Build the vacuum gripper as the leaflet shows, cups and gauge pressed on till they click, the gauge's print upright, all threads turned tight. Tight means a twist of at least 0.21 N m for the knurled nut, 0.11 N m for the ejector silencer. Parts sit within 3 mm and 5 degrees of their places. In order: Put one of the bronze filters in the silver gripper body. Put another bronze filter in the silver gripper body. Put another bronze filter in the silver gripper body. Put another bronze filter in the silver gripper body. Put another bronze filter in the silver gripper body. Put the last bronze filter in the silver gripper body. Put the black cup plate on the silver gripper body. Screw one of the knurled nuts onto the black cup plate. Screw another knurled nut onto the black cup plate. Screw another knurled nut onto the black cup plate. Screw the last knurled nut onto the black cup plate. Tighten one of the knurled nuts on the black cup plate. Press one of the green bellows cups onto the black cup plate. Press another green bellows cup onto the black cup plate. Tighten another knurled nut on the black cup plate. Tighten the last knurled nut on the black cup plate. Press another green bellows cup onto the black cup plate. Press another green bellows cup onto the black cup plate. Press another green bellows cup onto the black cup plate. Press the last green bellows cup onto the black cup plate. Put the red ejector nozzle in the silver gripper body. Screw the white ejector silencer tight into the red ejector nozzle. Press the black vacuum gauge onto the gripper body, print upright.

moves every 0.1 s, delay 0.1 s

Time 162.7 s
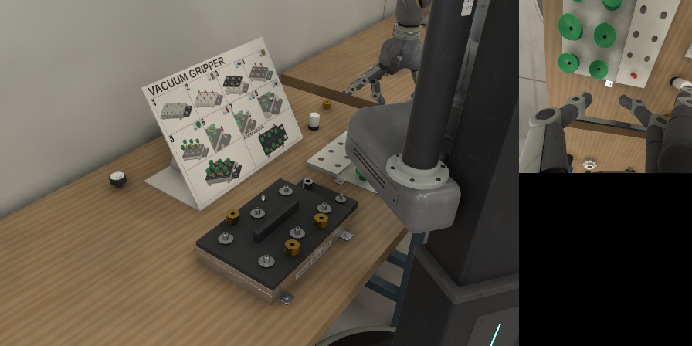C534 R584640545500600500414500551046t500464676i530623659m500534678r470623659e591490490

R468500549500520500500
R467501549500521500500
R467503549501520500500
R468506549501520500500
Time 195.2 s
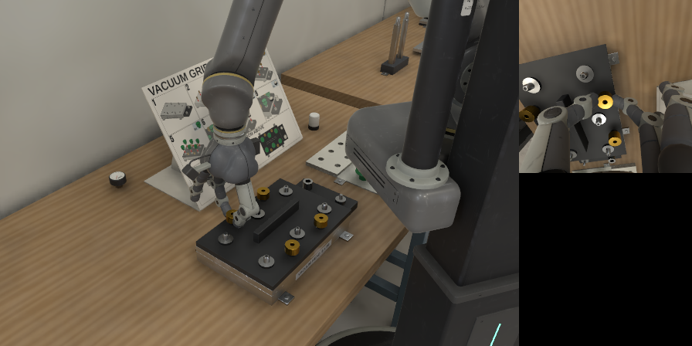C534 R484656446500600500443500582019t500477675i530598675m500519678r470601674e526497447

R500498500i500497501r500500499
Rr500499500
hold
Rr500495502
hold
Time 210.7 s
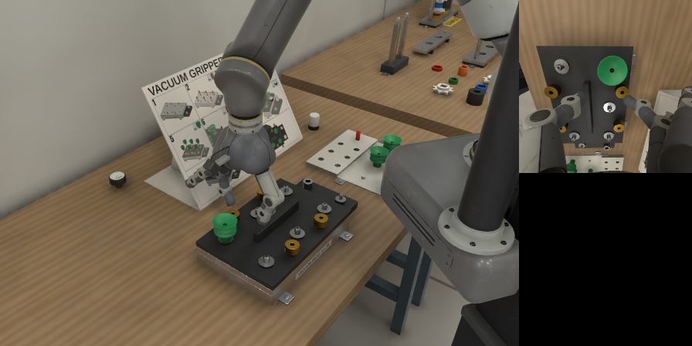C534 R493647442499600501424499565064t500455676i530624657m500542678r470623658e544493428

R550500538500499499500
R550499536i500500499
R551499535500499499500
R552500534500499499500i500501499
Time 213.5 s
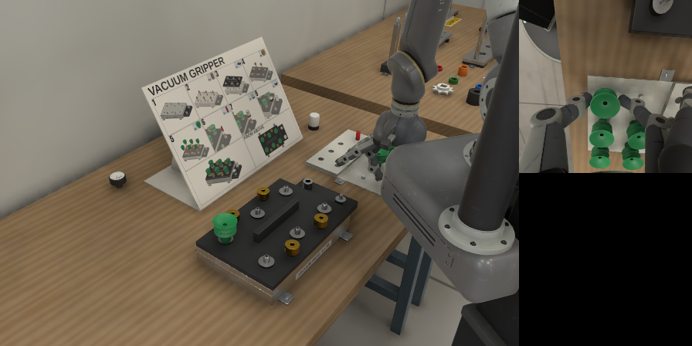C534 R577665492501600500420500560042t500466676i530625657m500532678r470624657e583500470

R500500500t500509497i500497503m500487496r500498502
Rt500518494i500493506m500474490r500493506
R500498500t500525491i500493506m500464485
R500488500i500492506r500492506
R498476499500501501500t500525491i500492506m500464485r500492506
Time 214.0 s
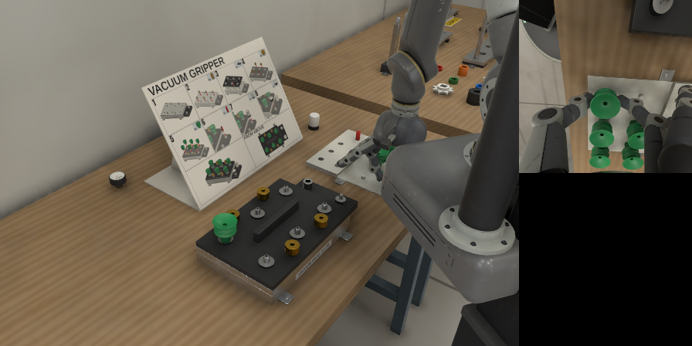C534 R577665492501600500420500560037t500468676i530620661m500529678r470619662e583500470

R490467495500503501500i500492506r500492506
R481463492500506500500i500492505r500492505
R467467486500510500500i500492505r500492505
R455475480500513500500i500492505r500492505
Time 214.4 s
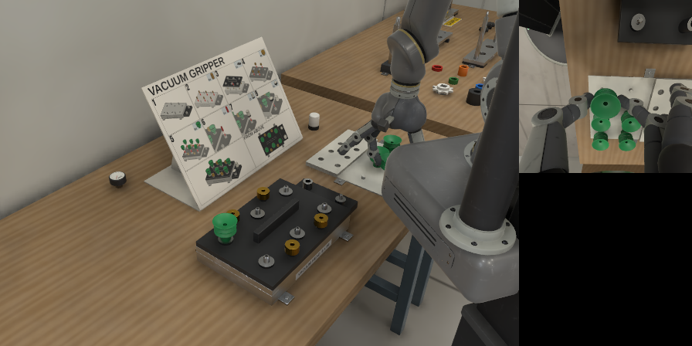C534 R572652490500600501423499564037t500469675i530611668m500529678r470610668e585490457

R450485474499515500500i500492505r500492505
R449493471499516500500i500492504r500493504
R450497468499516500500
R451499465500516501500
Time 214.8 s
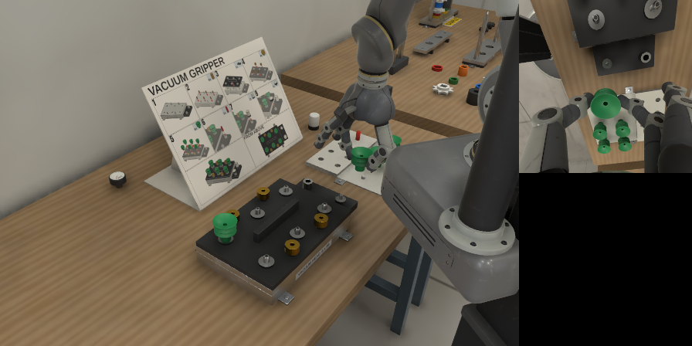C534 R551644480500600501439500580037t500469675i530601674m500529678r470601674e575486443

R453500462500516501500i500496502r500498501
R456500460499516501500
R458500458499516501500
R461500455500516501500
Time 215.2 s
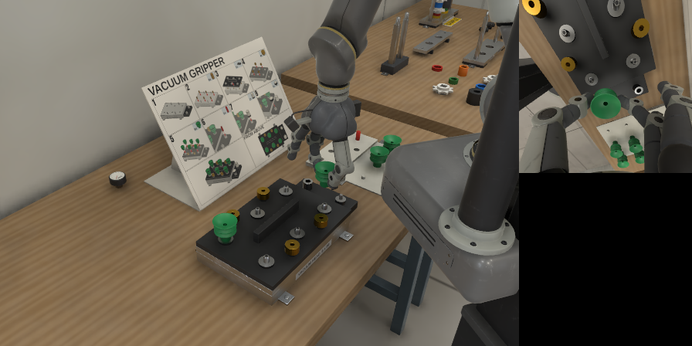C534 R530644463500600501461500592037t500469675i530596676m500529678r470598675e563486434

R464500452500516501500
R466500451499516501500
R469500450499516501500
R473501450500516501500
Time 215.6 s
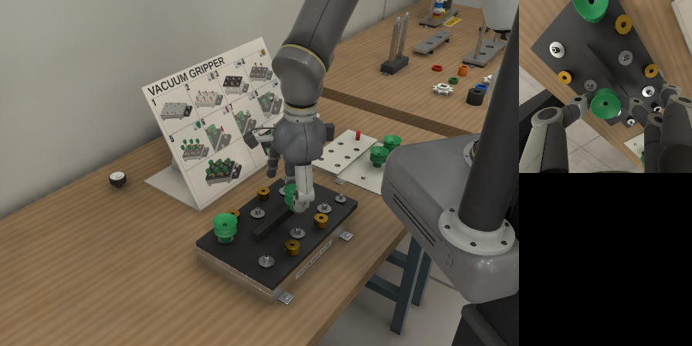C534 R514644442500600501485499599037t500469675i530595677m500529678r470598675e555487423

R478502454500514501500
R482504460499511500500
R487506471499509500500
R492507481499506501500
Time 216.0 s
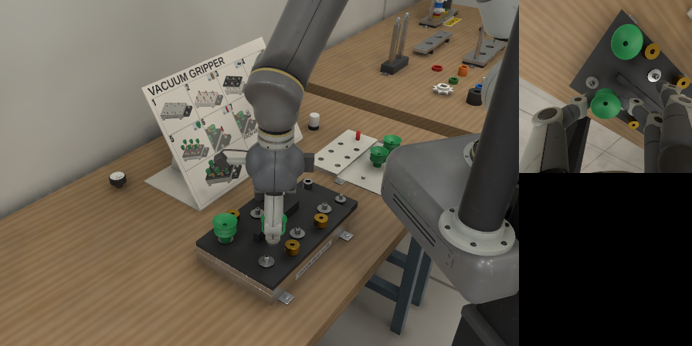C534 R503645422500600501507499600037t500469675i530595677m500529678r470598675e549489411

R496504490
hold
R501500500500500500500
hold
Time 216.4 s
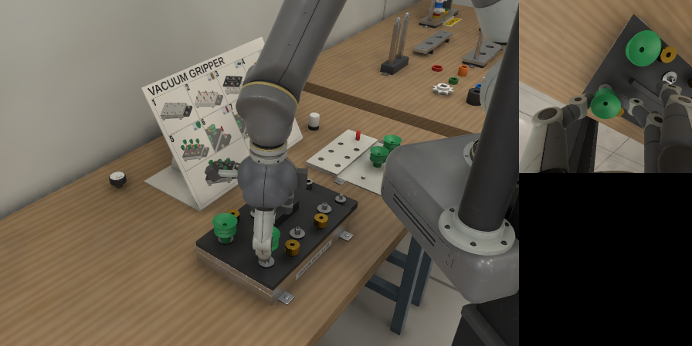C534 R501647417499600500512500599037t500469675i530595677m500529678r470598675e546490409

hold
Rt500528489i500501499m500458480
R500501500t500538482m500445468
R500504499t500540481m500443466
R500505500
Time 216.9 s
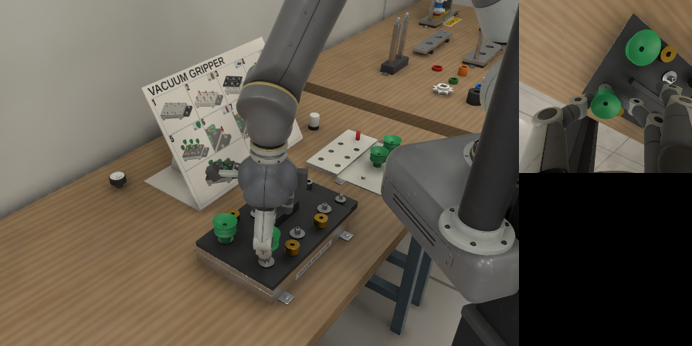C534 R501647417500600500512500599036t500469675i530595676m500529678r470598675e546490408

R500505500t500539482i500499500
R500505500501500500500
R500505500
R500505500
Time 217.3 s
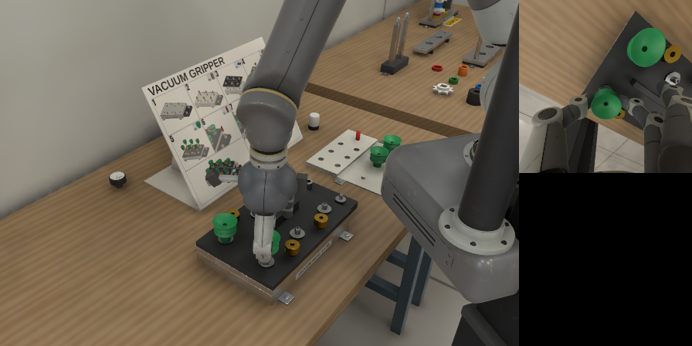C534 R501649416500600501512499599036t500470675i530594676m500529678r470598675e544491408

R500505500
R500505500
R500505500
R500506500
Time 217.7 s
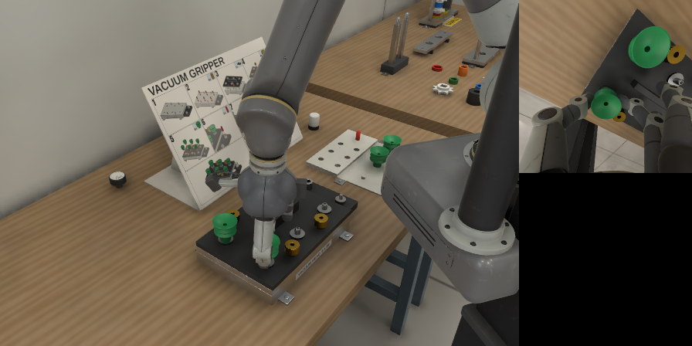C534 R501652416500600501512499599036t500470675i530594676m500529678r470598675e542493408

R500506500
R501508500
R501510500
R500512500
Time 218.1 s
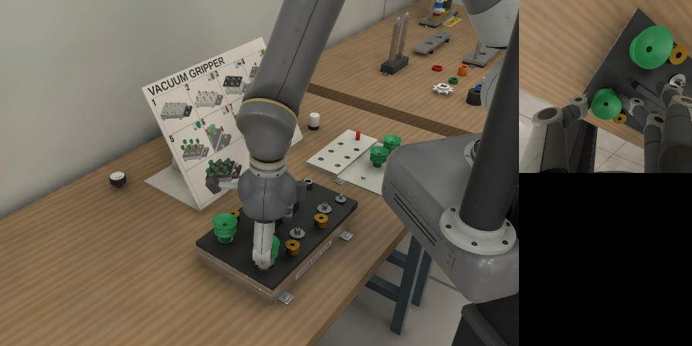C534 R501653416500600501512499599036t500470675i530594676m500530677r470598675e541493408

R500513501
R499501500
R500500501
hold
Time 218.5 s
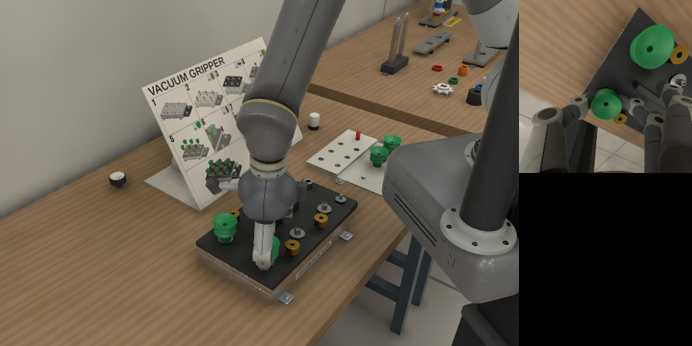C534 R501653416500600501512499599036t500470675i530594676m500529677r470598675e541493408

hold
hold
hold
R500500500
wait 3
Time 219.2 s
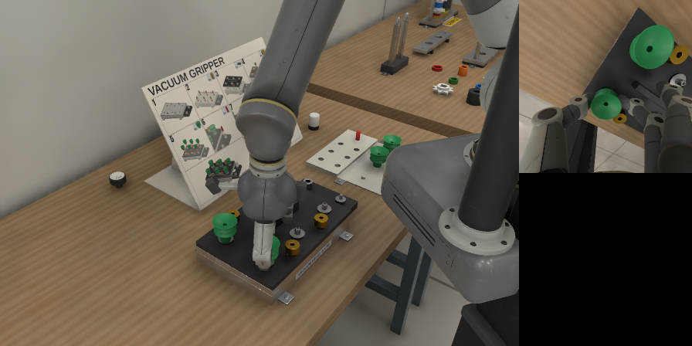C534 R501653416500600501512499599036t500470675i530594676m500529677r470598675e541493408

hold
R500501500500499500500t500523492m500465486
Rt500502500m500496500
R500502501t500499500m500501500
Rt500497500m500502500
Rt500497500m500503500
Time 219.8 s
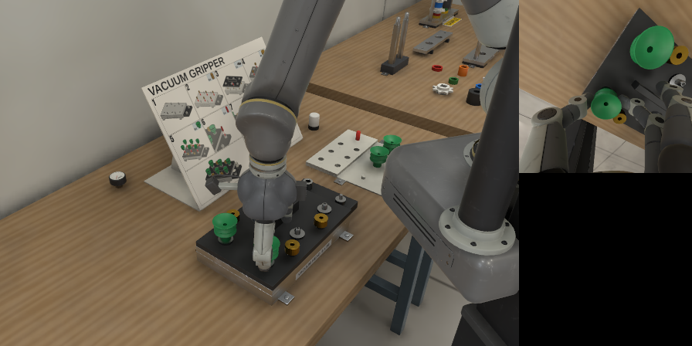C534 R501653416500600502511498599039t500468675i530594676m500531678r470598675e541493408

Rt500493500i500507497m500506500r500506497
Rt500489500i500518490m500509500r500515491
R501498500i500518490r500520487
R500490500t500494500i500516490r500518487
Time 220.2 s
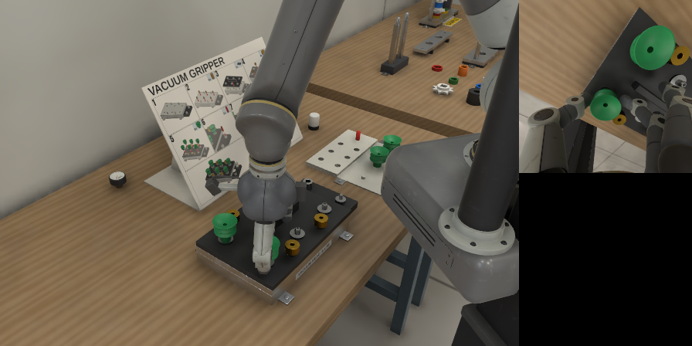C534 R501653416500600501511499599051t500462675i530601673m500537678r470603673e540494408

R500482500499501500500t500498501i500512492r500512490
R501475500i500510493r500508493
R501472500i500509493
R500476500
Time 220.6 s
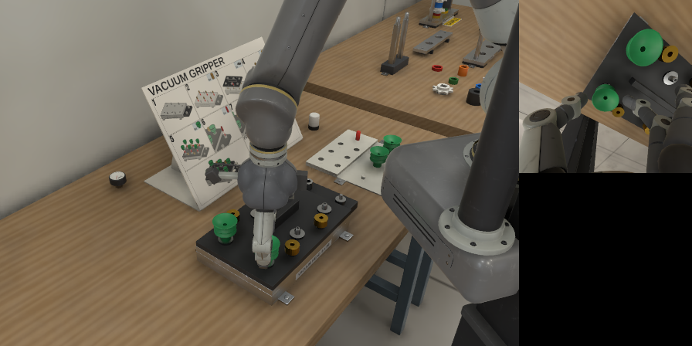C534 R501646416500600501512499599061t500456676i530619662m500541678r470621659e547490408

R499483500499500499500r500502499
R499492501
hold
R501500500
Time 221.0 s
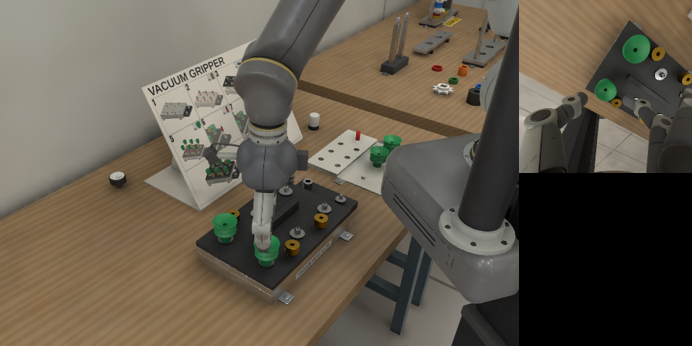C534 R501638417500600500512500599061t500456676i530624657m500541678r470625657e554486408

hold
B499500500
R500500500 B492500500
B482500500
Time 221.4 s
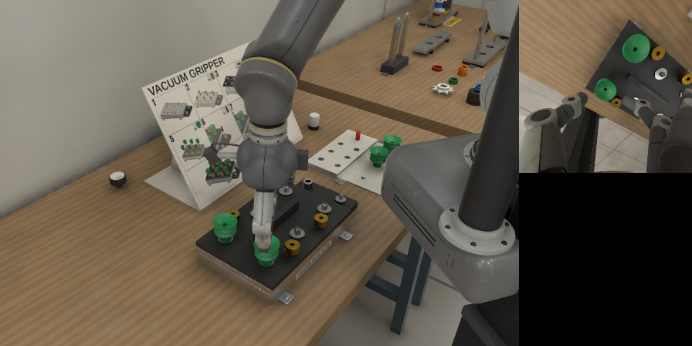C534 R501638416500600500512500599061t500456676i530624657m500541678r470625657e554486408

B478500500
B484500500
hold
hold
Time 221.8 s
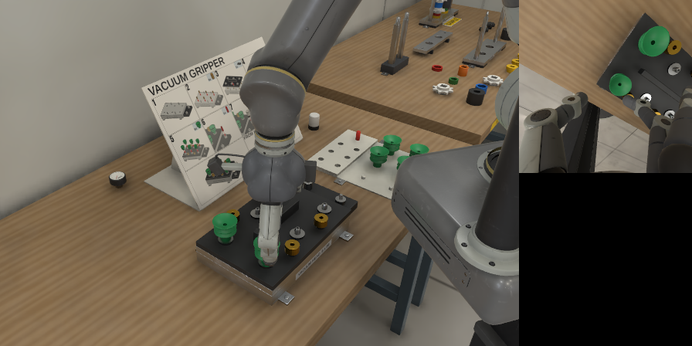C534 R503638408500600500512500599061t500456676i530624657m500541678r470625657e556486401

hold
hold
hold
hold
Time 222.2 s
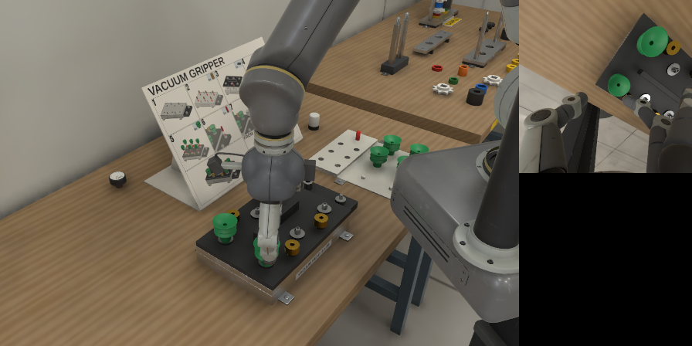C534 R503638409500600500512500599061t500456676i530624657m500541678r470625657e556486401

hold
hold
R507496509500503500500t500505500m500496501
R515493520500506500500
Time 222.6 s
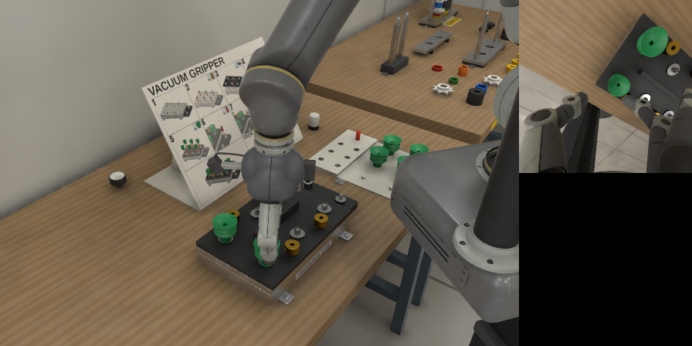C534 R503638409501600500513500599061t500457676i530624657m500541678r470625657e556486401

R524495531500509500500t500505500m500495500
R531498540500511500500t500505500m500495500
R534503545500513500500t500504499m500494499
R535508546501514500500t500517496i500495504m500475493r500497503
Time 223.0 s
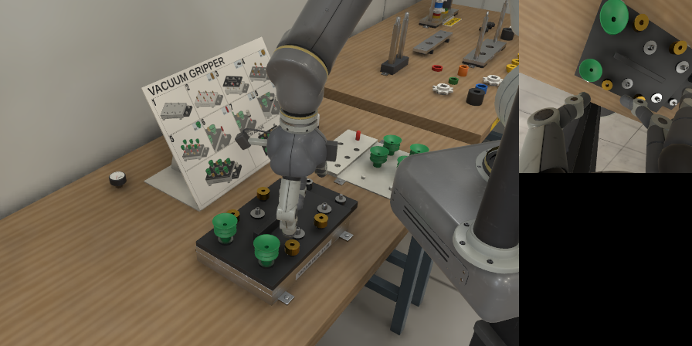C534 R515636424500600499528501596050t500462676i530624657m500535678r470625657e563483405

R531515540501512500500t500506499i500499500m500492499r500499500
R525520532501509500500t500516496i500495504m500479494r500497503
R517521521501506500500t500494502i500503497m500512504r500502498
R509518512501504500500m500512503
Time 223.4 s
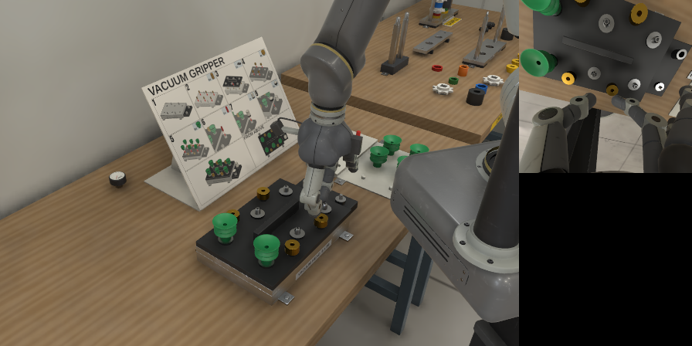C534 R527643441500600500543501590020t500474674i530621660m500517674r470623658e562484414

R504510505i500504497
R501503501r500503497
Rt500498500
hold
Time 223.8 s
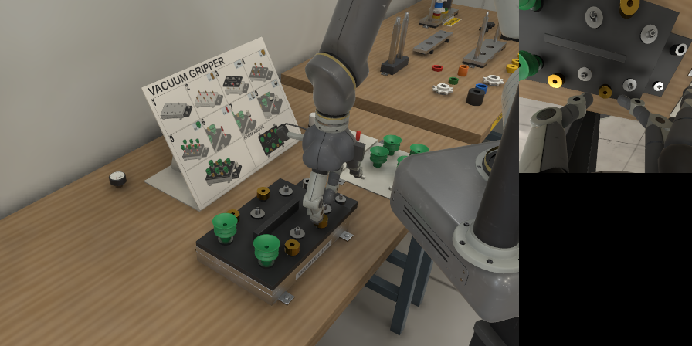C534 R529647443500600500545500589043t500466676i530625656m500532678r470622659e558487418

R500502500t500505500m500496500r500503497
R499509500m500495500
R499517501499500499500
R499518501t500505500m500495500r500503497
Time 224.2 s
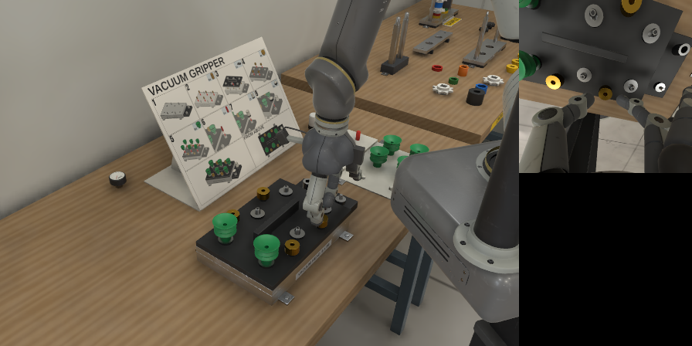C534 R529650443500600500545500589036t500469676i530625657m500529678r470622660e556488419

R500515501t500505500m500495500
R501508500t500505500m500495500
Rt500505500m500495500
Rt500499500m500495500
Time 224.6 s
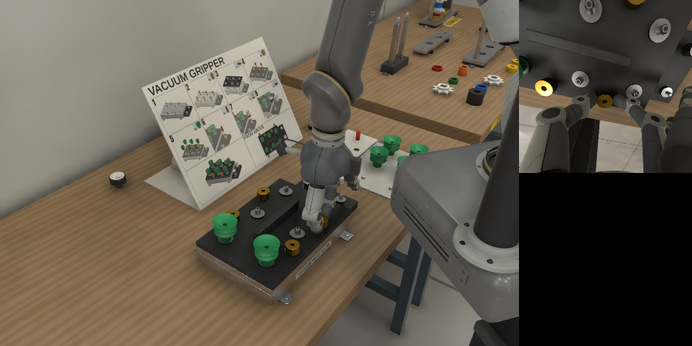C534 R529655443501600499545500589026t500474676i530625657m500523678r470621660e550492423

Rm500499500
Rt500514495i500497503m500479492r500502498
Rt500530487i500494505m500460479r500498501
R500500500500501500500t500539480i500493506m500448465r500495504
R500500500500508500500i500493506r500493505
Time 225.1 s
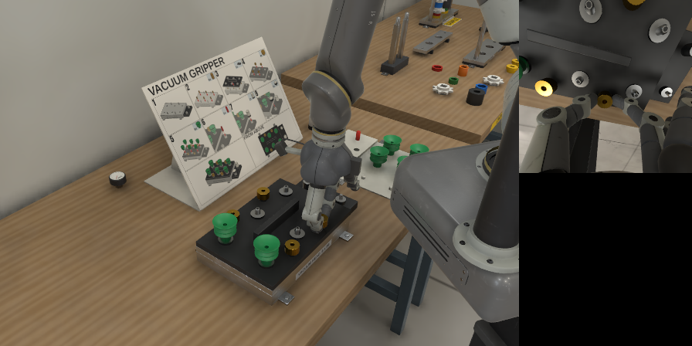C534 R529655443501600500545500589021t500475675i530623659m500520678r470619662e550492423

R501499500500515500500i500492506m500448465r500495504
R501499500500518500500t500537481i500492506r500497502
R500500500500497500500i500492506r500499500
Ri500492505m500448466
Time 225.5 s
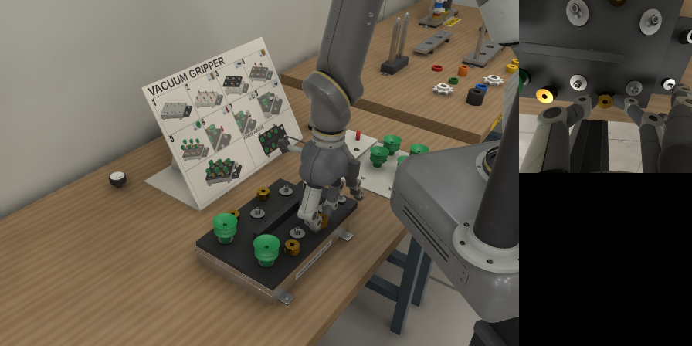C534 R529656443501600499560500580020t500476675i530613666m500520677r470609670e549492422

hold
Ri500497502r500503498
Ri500496502
R498500502500501501500
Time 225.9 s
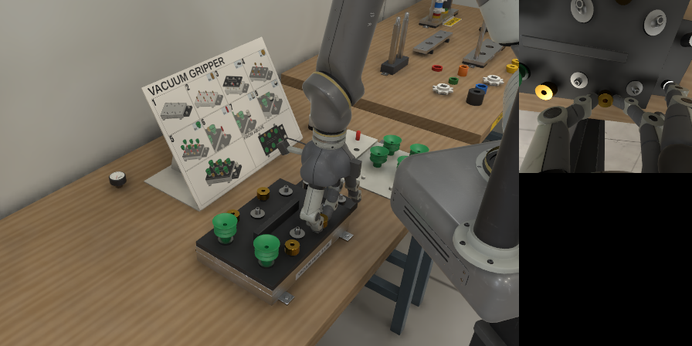C534 R529656442501600500553500585020t500477675i530606671m500520677r470603673e550492422

R498499502500510501500
R498499503501517501500i500497501
R498499503501512501500i500496502
R497499503500505501500
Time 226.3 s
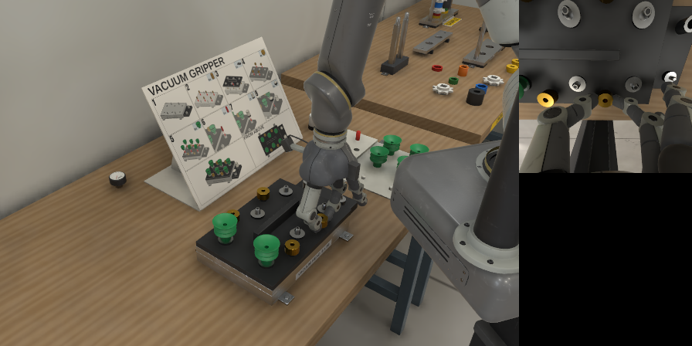C534 R529656442500600500566500575019t500477675i530601674m500519677r470604673e549492422

Ri500496502
hold
hold
R497499503500507501500
R497499503500515501500i500498500
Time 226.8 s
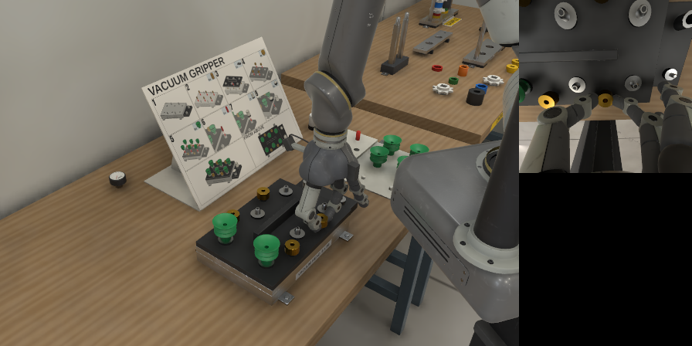C534 R529656442500600500568500573019t500477675i530597676m500519677r470604673e549492422

R497499503501518500500
R497499504501519500500
R498499503500519501500
R499499502500518501500
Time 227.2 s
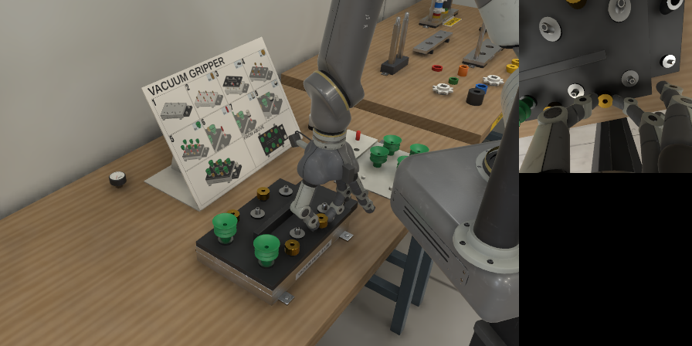C534 R529656443500600500584500554018t500477675i530594676m500519677r470604673e548492419

R499499501500519500500
R499499501500519500500
R500499501500514501500
R500499501500510501500
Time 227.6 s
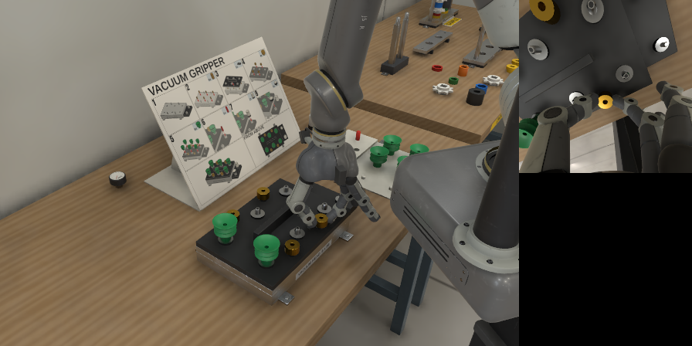C534 R529655443500600500595500530019t500477675i530595676m500519677r470604673e547493417

R500500500500499500500
hold
hold
hold
